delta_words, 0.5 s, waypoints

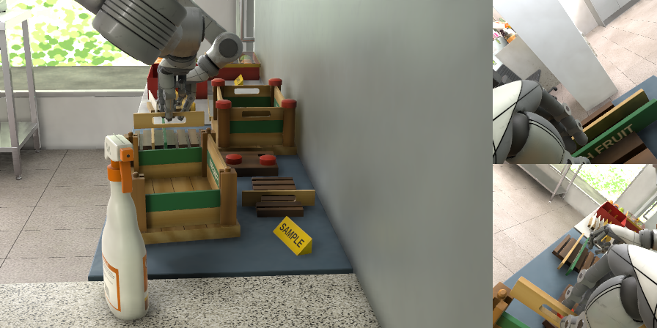R -164 362 1377, -3 100 6, -21 -7 97, 2, tips 17 41 134, 26 60 135, 6 60 135, -11 47 60. L -188 459 1726, -17 99 -2, 98 17 13, 13, tips 16 -36 134, 25 -65 136, 7 -65 135, -11 -44 71. Base. Camera 1336, 0 33 94, 100 -1 0

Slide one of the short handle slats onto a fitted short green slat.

R right 2 down 13 away 1 tipnear 1 tipleft 3 close 2t500518493i498491496m500492496r500500500 L down 1 tipaway 0 open 1t499501500i501500500m500500500r500500499 B500500500
